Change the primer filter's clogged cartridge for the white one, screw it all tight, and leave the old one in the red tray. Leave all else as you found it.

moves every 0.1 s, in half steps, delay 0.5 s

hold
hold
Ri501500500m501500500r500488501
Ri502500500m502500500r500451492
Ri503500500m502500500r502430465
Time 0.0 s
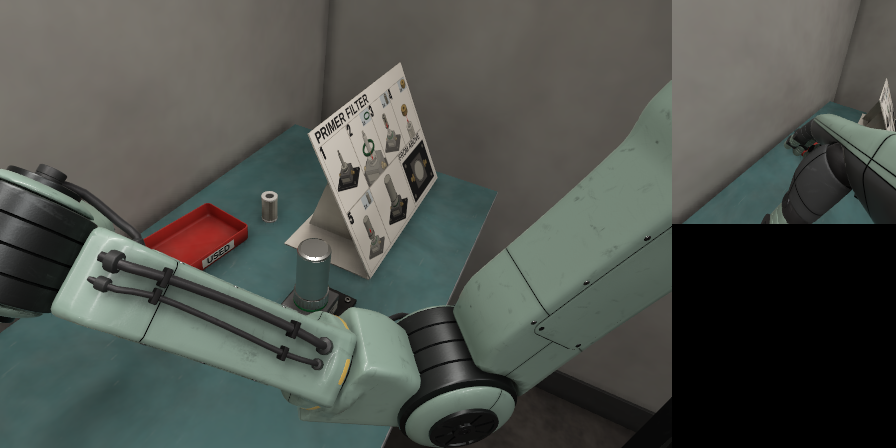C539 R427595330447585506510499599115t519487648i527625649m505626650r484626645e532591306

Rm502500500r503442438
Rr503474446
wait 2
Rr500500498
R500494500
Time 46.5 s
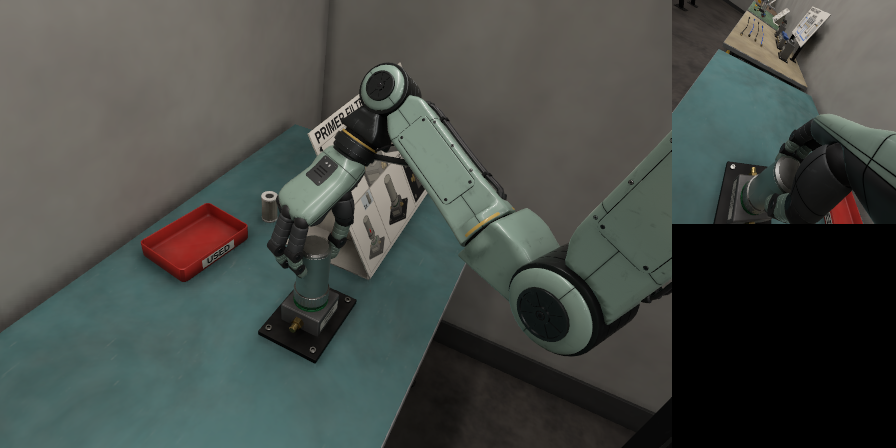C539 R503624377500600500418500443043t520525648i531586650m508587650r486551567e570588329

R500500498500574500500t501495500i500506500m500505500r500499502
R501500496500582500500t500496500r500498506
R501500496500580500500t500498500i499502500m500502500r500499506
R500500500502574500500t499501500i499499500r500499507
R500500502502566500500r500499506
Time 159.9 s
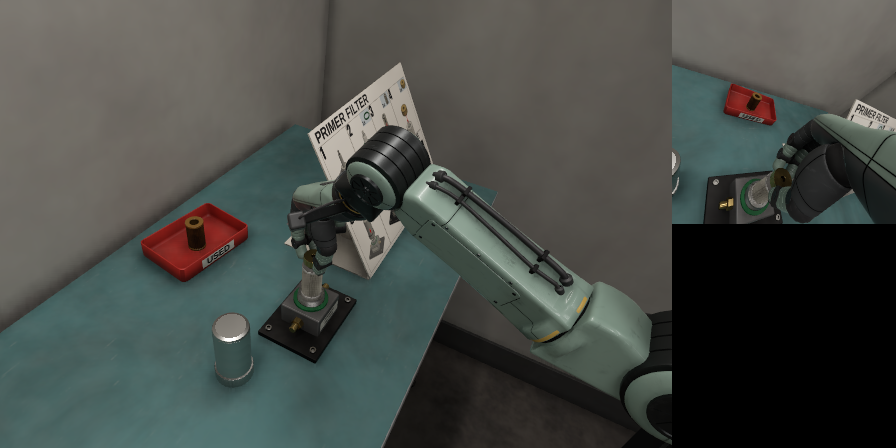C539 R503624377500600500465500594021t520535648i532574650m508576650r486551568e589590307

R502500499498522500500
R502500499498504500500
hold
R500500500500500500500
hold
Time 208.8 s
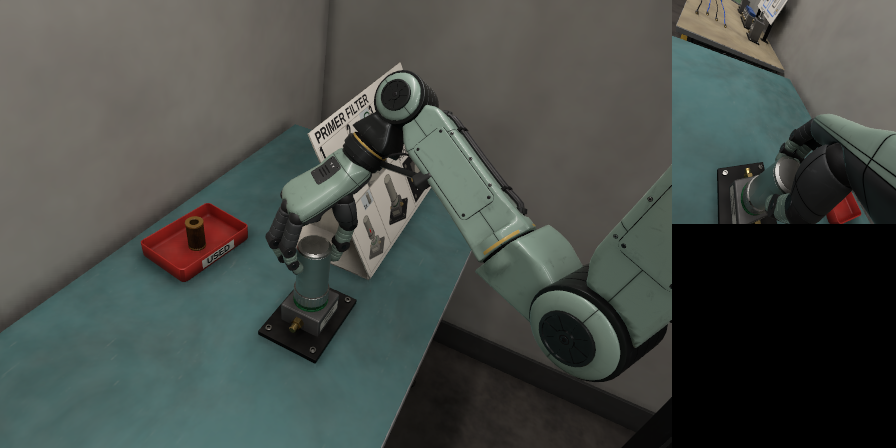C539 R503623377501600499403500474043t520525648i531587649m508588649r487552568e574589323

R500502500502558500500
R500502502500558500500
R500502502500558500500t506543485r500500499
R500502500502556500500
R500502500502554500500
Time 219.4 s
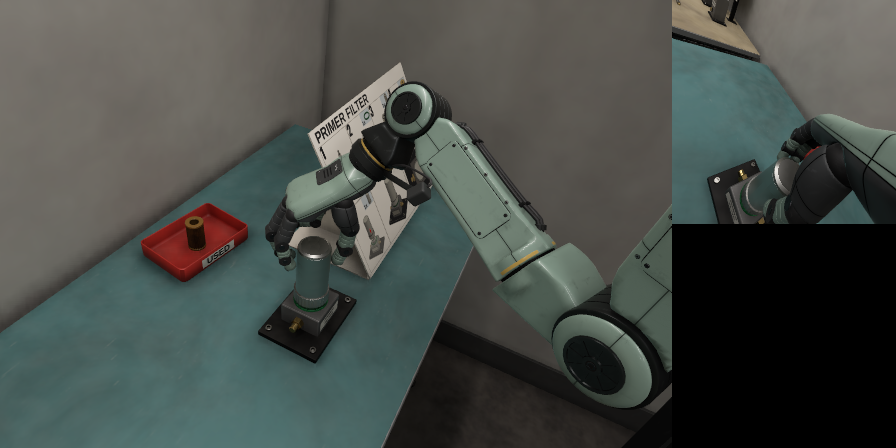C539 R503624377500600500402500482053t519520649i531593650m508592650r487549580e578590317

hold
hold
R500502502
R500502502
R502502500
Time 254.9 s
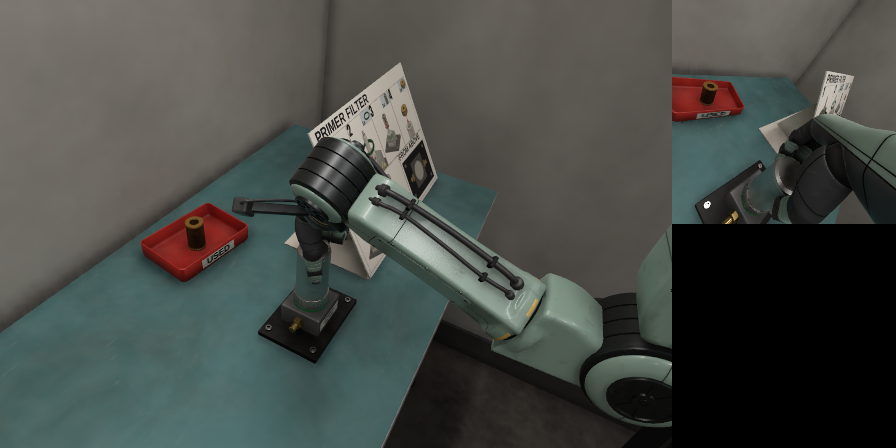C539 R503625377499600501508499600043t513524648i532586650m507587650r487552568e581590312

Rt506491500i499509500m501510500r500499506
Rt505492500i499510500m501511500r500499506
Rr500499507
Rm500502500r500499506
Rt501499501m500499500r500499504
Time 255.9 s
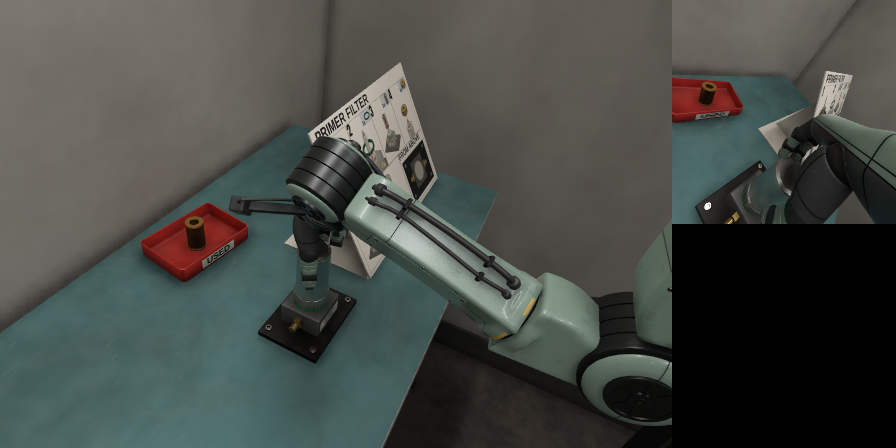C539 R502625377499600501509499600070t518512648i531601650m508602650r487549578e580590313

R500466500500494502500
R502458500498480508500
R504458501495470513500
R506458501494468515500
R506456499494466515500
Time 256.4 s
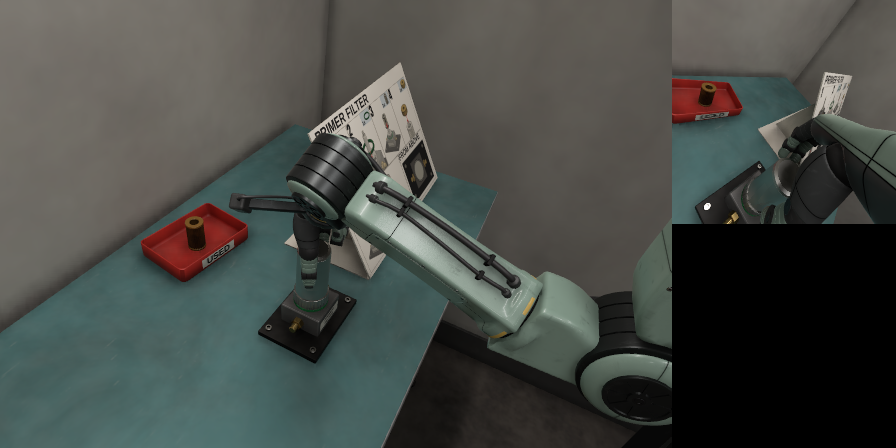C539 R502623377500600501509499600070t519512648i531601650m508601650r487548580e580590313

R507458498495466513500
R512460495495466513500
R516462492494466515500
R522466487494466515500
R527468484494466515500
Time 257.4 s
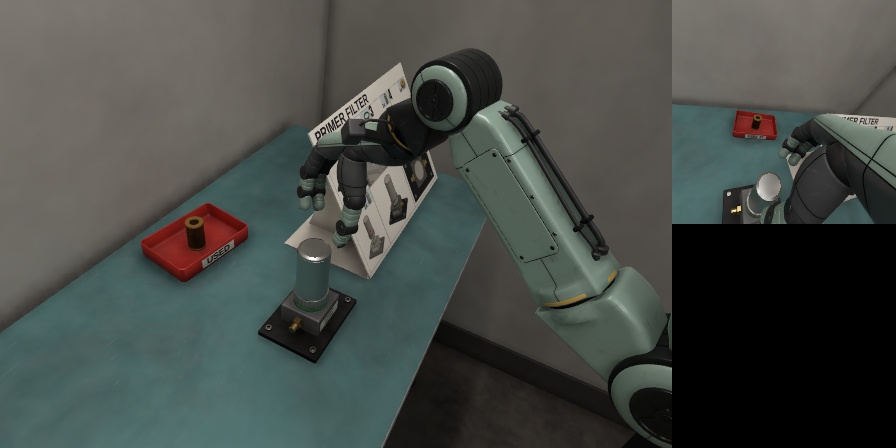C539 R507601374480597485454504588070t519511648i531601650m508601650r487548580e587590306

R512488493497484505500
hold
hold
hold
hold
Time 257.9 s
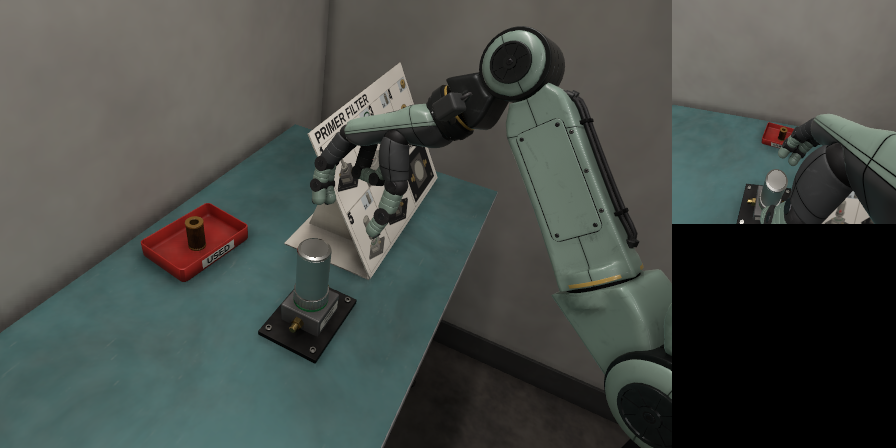C539 R514593369474593473428500569070t519511648i531601650m508601650r487548580e586590303

hold
hold
hold
R500500500
hold
hold
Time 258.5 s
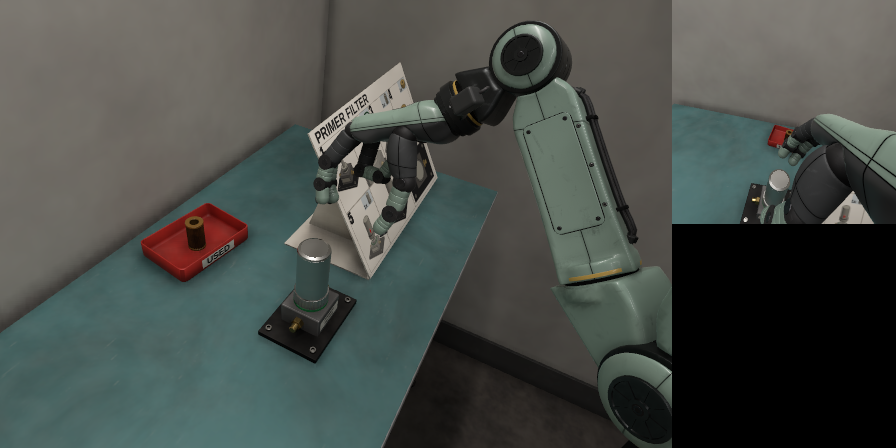C539 R515592368474592471425500566070t519511648i531601650m508601650r487548580e585590304

hold
hold
hold
hold
hold
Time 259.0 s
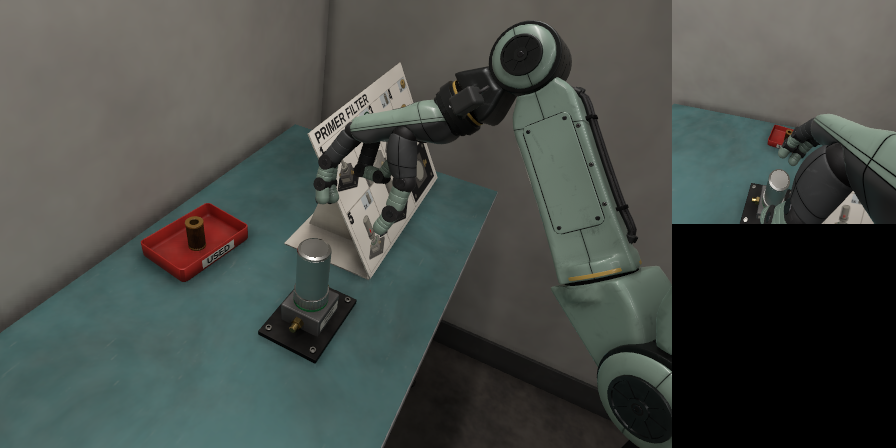C539 R515592369474592471425500566070t519511648i531601650m508601650r487548580e585590304

hold
hold
hold
hold
hold
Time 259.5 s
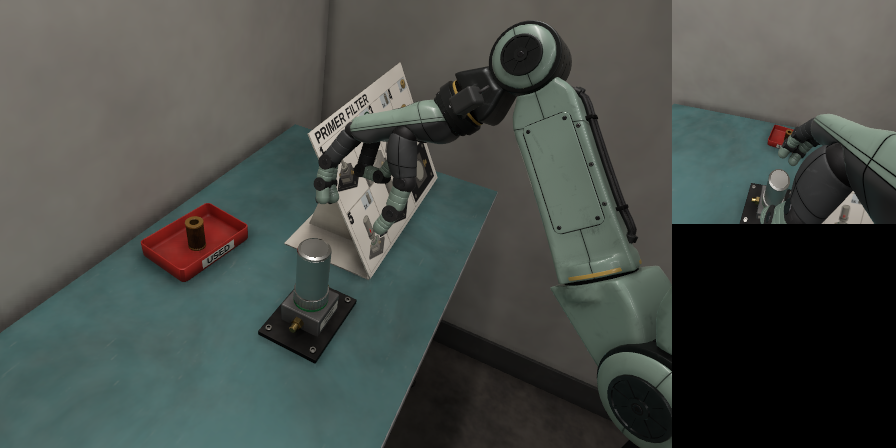C539 R515592369474592471425500566070t519511648i531601650m508601650r487548580e585590304

done
